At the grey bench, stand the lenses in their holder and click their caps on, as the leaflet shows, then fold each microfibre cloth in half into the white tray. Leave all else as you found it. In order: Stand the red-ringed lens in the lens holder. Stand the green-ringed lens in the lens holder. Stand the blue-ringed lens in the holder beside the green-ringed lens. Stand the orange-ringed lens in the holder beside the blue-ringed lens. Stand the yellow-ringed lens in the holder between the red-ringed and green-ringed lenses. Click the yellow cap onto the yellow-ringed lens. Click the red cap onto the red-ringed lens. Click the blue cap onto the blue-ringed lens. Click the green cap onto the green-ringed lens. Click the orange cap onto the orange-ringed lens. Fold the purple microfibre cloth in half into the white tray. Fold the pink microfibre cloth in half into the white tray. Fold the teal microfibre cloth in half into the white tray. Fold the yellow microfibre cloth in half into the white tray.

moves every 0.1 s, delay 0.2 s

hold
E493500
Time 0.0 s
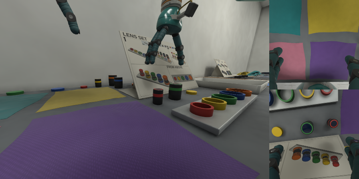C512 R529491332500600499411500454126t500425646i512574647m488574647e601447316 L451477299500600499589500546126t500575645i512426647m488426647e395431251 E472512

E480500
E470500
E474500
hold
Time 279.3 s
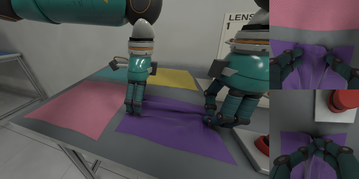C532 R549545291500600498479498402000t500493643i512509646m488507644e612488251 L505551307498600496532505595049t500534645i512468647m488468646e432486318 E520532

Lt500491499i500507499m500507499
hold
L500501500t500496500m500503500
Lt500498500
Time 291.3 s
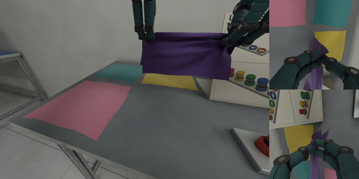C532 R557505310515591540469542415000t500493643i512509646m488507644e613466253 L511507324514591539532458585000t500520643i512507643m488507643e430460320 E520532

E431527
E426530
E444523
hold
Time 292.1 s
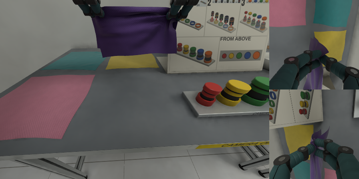C540 R524499325500591542499542409000t500493643i512509646m488507644e597460289 L476501322500591542501458591000t500520643i512507643m488507643e402454291 E500540

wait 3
B500498500
B500496500
B500494500
B500492500
B500490501
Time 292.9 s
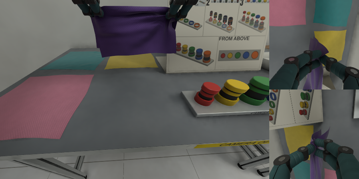C540 R524499325500591542499542409000t500493643i512509646m488507644e597460290 L476501322500591542501458591000t500520643i512507643m488507643e402454290 E500540

B500488501
B499487500
B499485500
B500484501
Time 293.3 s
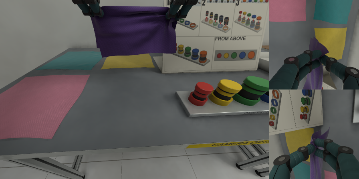C539 R527496323500591542499542409000t500493643i512509646m488507644e600457288 L479498321500591542501458591000t500520643i512507643m488507643e405451289 E500540

B500482501
B499480501
B499478501
B499477501
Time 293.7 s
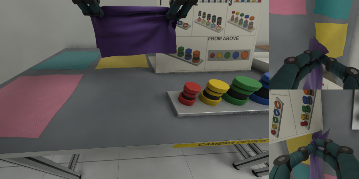C540 R527500323500591542500542409000t500493643i512509646m488507644e600461288 L479502320500591542500458591000t500520643i512507643m488507643e405456287 E500540

B500475501
B500474501
B499473501
B499471501
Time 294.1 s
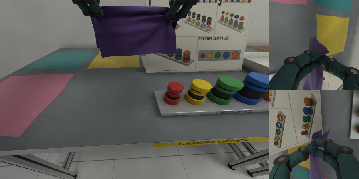C541 R528495323500591542500542409000t500493643i512509646m488507644e601456289 L480497321500591542500458591000t500520643i512507643m488507643e406450288 E500540

B499470501
B499469501
B499467501
B499466501
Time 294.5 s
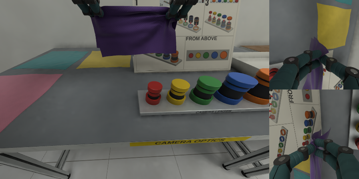C540 R527499324500591542500542409000t500493643i512509646m488507644e598460290 L479501322500591542500458591000t500520643i512507643m488507643e403455289 E500540

B499466501
B500465501
B500464502
B499463502
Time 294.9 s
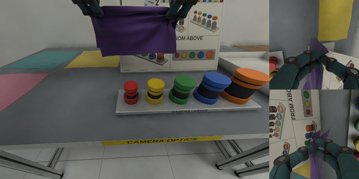C540 R532498321500591542499542409000t500493643i512509646m488507644e603459286 L484500318500591542501458591000t500520643i512507643m488507643e408454286 E500540

B499462501
B499461501
B499461502
B499461502
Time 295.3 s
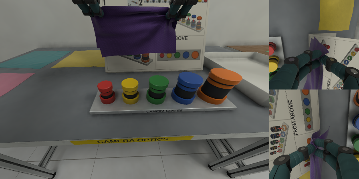C540 R527497324500591542501542409000t500493643i512509646m488507644e598458290 L479499321499591542499458591000t500520643i512507643m488507643e403452287 E500540

B499460501
B499460501
B499460502
B499460502
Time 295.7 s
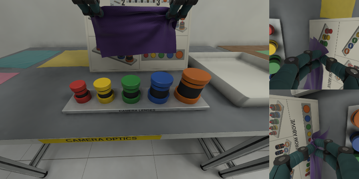C539 R526499324500591542500542409000t500493643i512509646m488507644e597460289 L478501321500591542500458591000t500520643i512507643m488507643e402454289 E500540

B499460501
B499460501
B499460502
B499460502
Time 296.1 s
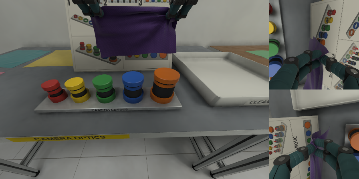C540 R527497325500591542501542409000t500493643i512509646m488507644e600459291 L479499322499591542499458591000t500520643i512507643m488507643e405453288 E500540

B499460501
B499461501
B499462502
B499462502
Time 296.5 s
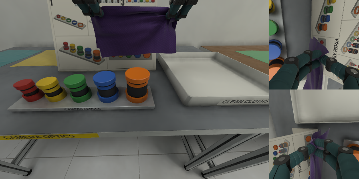C541 R525498320500591542499542409000t500493643i512509646m488507644e595459285 L476500318500591542501458591000t500520643i512507643m488507643e400454287 E500540

B499463501
B499464501
B499465501
B499466501
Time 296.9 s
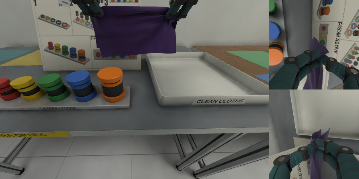C540 R530501326500591542500542409000t500493643i512509646m488507644e602462291 L482503323500591542500458591000t500520643i512507643m488507643e407457291 E500540

B499467501
B499467502
B500468502
B500470501
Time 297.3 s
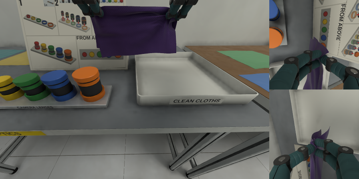C540 R525499323500591542501542409000t500493643i512509646m488507644e597460289 L477501320499591542499458591000t500520643i512507643m488507643e402454287 E500540

B499472501
B499473501
B499474501
B499475501
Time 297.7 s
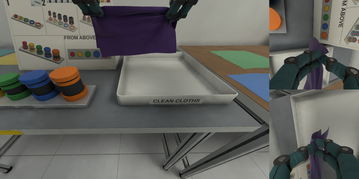C540 R524500321500591542500542409000t500493643i512509646m488507644e597461286 L476502318500591542500458591000t500520643i512507643m488507643e402455286 E500540

B500477501
B500478501
B499480500
B499482500
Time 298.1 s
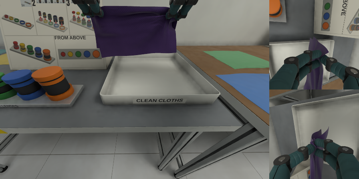C540 R528499324500591542500542409000t500493643i512509646m488507644e601460289 L480501321500591542500458591000t500520643i512507643m488507643e406454289 E500540

B500484501
B500485501
B500487501
B500488500
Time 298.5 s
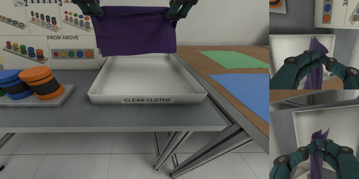C540 R525498327500591542501542409000t500493643i512509646m488507644e597459293 L477500324499591542499458591000t500520643i512507643m488507643e402454291 E500540

B500490500
B499492500
B499495500
B500496500
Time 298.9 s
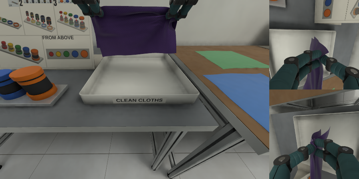C540 R525498323500591542500542409000t500493643i512509646m488507644e597460288 L477501320500591542500458591000t500520643i512507643m488507643e403454287 E500540

hold
hold
hold
hold
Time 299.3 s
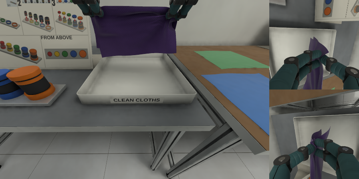C540 R525499323500591542500542409000t500493643i512509646m488507644e598460288 L477501320500591542500458591000t500520643i512507643m488507643e403454287 E500540

hold
hold
hold
hold
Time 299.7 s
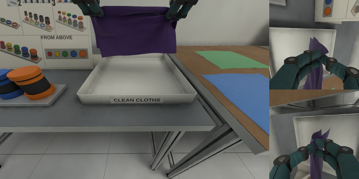C540 R525498323500591542500542409000t500493643i512509646m488507644e598460288 L477501320500591542500458591000t500520643i512507643m488507643e403454287 E500540

hold
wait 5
R500500505 L500500505
R500500511 L500501511
R501501516501500500500 L500501515501500500500
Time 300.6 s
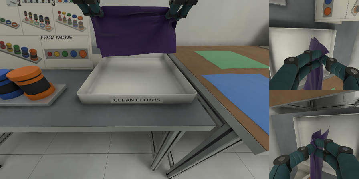C540 R525498323500591542500542409000t500493643i512509646m488507644e598460288 L477501320500591542500458591000t500520643i512507643m488507643e403454287 E500540

R501501518 L500501518
R501501521501500500500 L500501521501500500500
R500501523502500500500 L501501523501500500500
R501501524 L501502524502500500500
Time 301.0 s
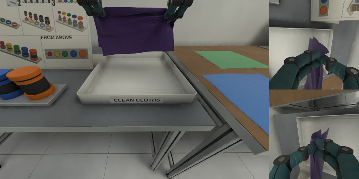C540 R525499330500590543500543410000t500493643i512509646m488507644e596460289 L477501327500590543500457590000t500520643i512507643m488507643e404455288 E500540

R501501525 L500502524
R500501524502499500500 L500501524
R501500524 L500501524501500500500
R501500525 L501501524502500500500
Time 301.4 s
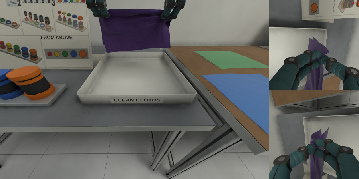C540 R525499339500590544500544410000t500493643i512509646m488507644e595460289 L477502337500590544500456590000t500520643i512507643m488507643e406456289 E500540

R501501524501500500500 L501502524
R501503522502500500500 L500503522502499499500
R501504521502500500500 L500504520
R500507517502500500500 L500507516502500500500
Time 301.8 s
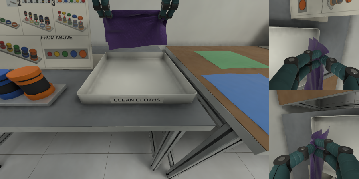C540 R526500351500589545500545411000t500493643i512509646m488507644e591461291 L478503349500589546500454589000t500520643i512507643m488507643e410457291 E500540

R500509513502500500500 L501510512
R500513508502500500500 L500513507502500500500
R500514504 L500514504
R500515501501500500500 L500516501501500500500
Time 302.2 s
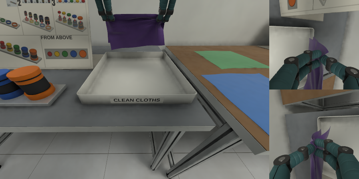C540 R526503358500588547500547412000t500493643i512509646m488507644e589462292 L478506355500588547500453588000t500520643i512507643m488507643e412459292 E500540

R500515500502500500500 L500515500502500500500
R500515498 L500515499
R500514498501500500500 L500514498
R500514497 L500513497
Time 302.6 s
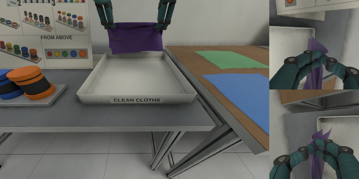C540 R526509359500587549500549413000t500493643i512509646m488507644e589466292 L478512356500587550500450587000t500520643i512507643m488507643e412463292 E500540

R500513496 L500513497e498503499
R500512496 L500513496
R500512495 L500512495
R500512494 L500513494
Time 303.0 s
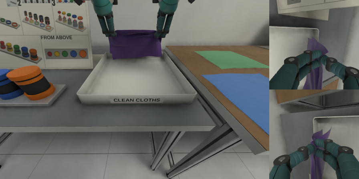C540 R526515358500587550500550413000t500493643i512509646m488507644e590469291 L478518355500587550500450587000t500520643i512507643m488507643e411465291 E500540

R500512494 L500511494
R500512493 L500511493
R500511492 L500511492
R500510492 L500511492
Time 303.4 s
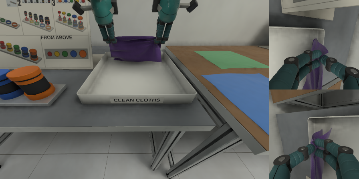C540 R526521356500587550500550413000t500493643i512509646m488507644e591472290 L478523352500587550499450587000t500520643i512507643m488507643e410468291 E500540

R500510491 L500510492
R500510491 L500510491
R500510491 L500510491
R500509490 L500509491
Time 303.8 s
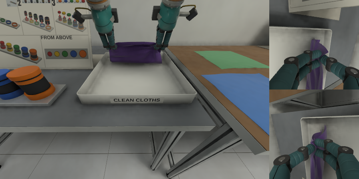C540 R526525352500587550500550413000t500493643i512509646m488507644e592475289 L478528349500587550500450587000t500520643i512507643m488507643e409471290 E500540

R500509490 L499509491
R500509490 L500509490
R500509490 L500509490
R500508489 L500508490
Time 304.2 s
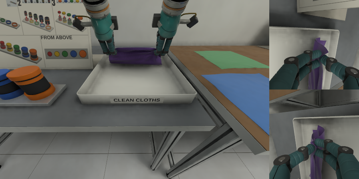C540 R526529348500586550500550414000t500493643i512509646m488507644e594477288 L478532344500587550499450587000t500520643i512507643m488507643e408473289 E500540

R501508489499500501500 L500508490
R500508490 L500507490
R500506491500500500500 L500506490
R500506490 L499506490
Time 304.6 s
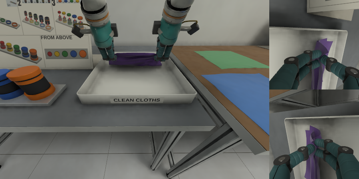C540 R526533343500587550500550413000t500493643i512509646m488507644e595479287 L478536340500587550499450587000t500520643i512507643m488507643e407475288 E500540

R500506490 L500506490
R500505490 L500506491
R500505490 L500505491
R500505490 L500505490e499500499
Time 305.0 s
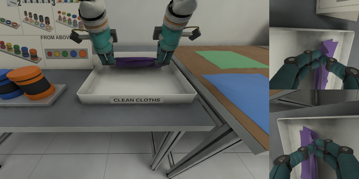C540 R526536339500587550500550413000t500493643i512509646m488507644e597481286 L478539335500587550499450587000t500520643i512507643m488507643e406477287 E500540

R500505490 L500505490
R500504489 L500504490
R500505489 L500505489
R500504490 L500504490
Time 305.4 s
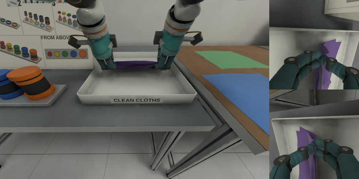C540 R526538335500586550500550414000t500493643i512509646m488507644e598483284 L478541331500587550499450587000t500520643i512507643m488507643e405478287 E500540

R500504490 L500504490
R500504491 L500504491
R500503493 L500503493
R500502496 L500502496
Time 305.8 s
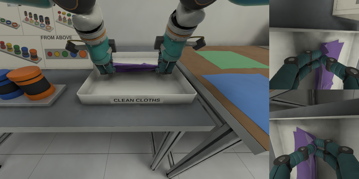C540 R526540329500586550500550414000t500493643i512509646m488507644e599485283 L478543326500587550500450587000t500520643i512507643m488507643e404480286 E500540

hold
hold
hold
hold
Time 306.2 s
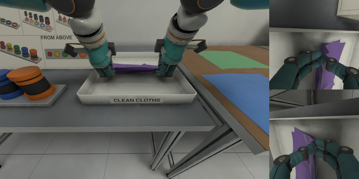C540 R526541328500587550500550413000t500493643i512509646m488507644e599485283 L478544325500587550499450587000t500520643i512507643m488507643e404481286 E500540

Rt500507497i500492497m500495498 Lt500493498i500501499m500501499
Rt500498500i500501499m500504500 Lt500498500i500489502m500489502
Rt500487502i500511501m500513502 Lt500503502i500480503m500477503
Rt500483502i500514501m500516502 Lt500506502i500477503m500473503
Li500478502m500479502
Rt500493501 Lt500503501i500486501
Lm500492501
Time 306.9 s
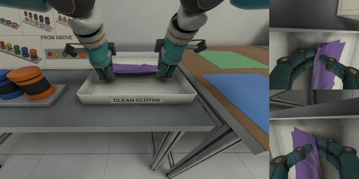C540 R526541328500587550500550413016t500483645i512517646m488516646e599485283 L478544325500587550499450587014t500521645i512491645m488489646e404481286 E500540

Li500493501m500492501
hold
L500501499i500493502m500492502
Li500493502m500492502
Li500493502m500492502
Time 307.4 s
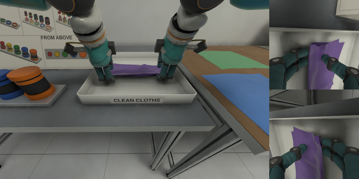C540 R526541328500587550500550413030t500476646i512523647m488523647e599485283 L478543325500587550499450587027t500524646i512480645m488480645e404480286 E500540

L500502499i500493502
R500499501 Li500493502m500492502
L500502499i500493502
hold
L500502499
hold
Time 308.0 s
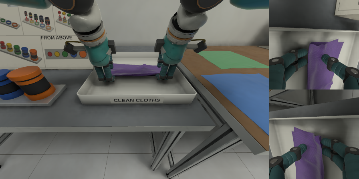C540 R526541328500587550500550413030t500476646i512523647m488523647e599485283 L478543325500587550499450587030t500524646i512477647m488477646e404480286 E500540

L500502499i500493501
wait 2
R500500500498500500500 L499498498
R500499500497500500500 L499493498
R500499501496500500500 L500490500i500497501m500497501
R500500501496500500500 L501489501i500504500m500503500
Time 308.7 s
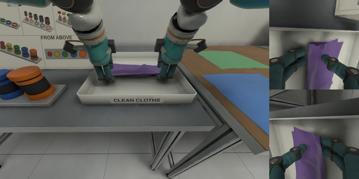C540 R526541328500587549500549413030t500476646i512523647m488523647e599485283 L478542325500587550499450587033t500524646i512474647m488474647e404480286 E500540

R500500501496500500500 L500493502499499500500i500505499m500505499
R500500500496500500500 L500496502497498500500i500505499m500505499
R500500501496500500500 L500498502496498499500
R500500501497500500500 L501498503496497499500
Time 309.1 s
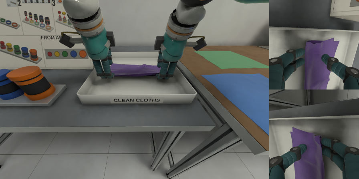C540 R526541328500590543500543410030t500476646i512523647m488523647e598483284 L478538325499587549499451587033t500524646i512475647m488475647e404477286 E500540

R500500500497500500500 L500499503496497499500
R500500501496500500500 L500499502496498499500
R500500501496500500500 L500499503496498500500
R500500501496500500500 L501499503495498500500
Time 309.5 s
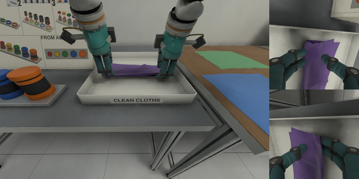C540 R526541328500592538500538408030t500476646i512523647m488523647e597483285 L478537326499590543494457590031t500524646i512476647m488476647e405477287 E500540

R501500501496500500500 L500500503495497499500
R500500501496500500500 L500500503496497499500
R500500500496500500500 L500499503496498499500
R500500500496500500500 L500499503496498499500
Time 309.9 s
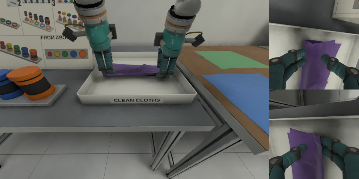C540 R526541329500594533500533406030t500476646i512523647m488523647e597482285 L478537327498593537491463592031t500524646i512476647m488476647e406476288 E500540

R501500500497500500500 L500500503496497499500
R500500500497500500500 L500500503496497500500
R500500501496500500500 L501499503496498500500
R500500500496500500500 L501499504496498499500e503496503
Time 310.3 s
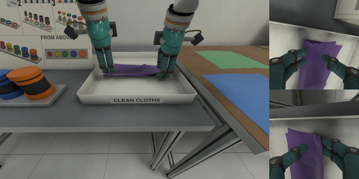C540 R526541328499596528501528404030t500476646i512523647m488523647e596482286 L478537328498595532487468594031t500524646i512476647m488476647e407476288 E500540

R500500500496500500500 L500500504496498499500
R500500500497500500500 L499500503496497499500
R500499500497500500500 L500499503495497499500
R500500499497500500500 L500499503495498499500
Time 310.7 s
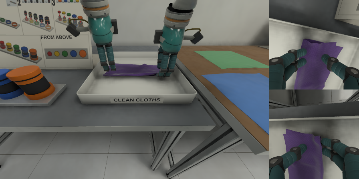C540 R526540328500598522500522402030t500476646i512523647m488523647e595481286 L478536330498597526484474595031t500524646i512476647m488476647e409475289 E500540

R500501499497500500500 L500499503496498499500
R500501499497500499500 L500500503496497500500
R500500499497500499500 L500500504496497500500
R500500499497500500500 L500500504496498499500
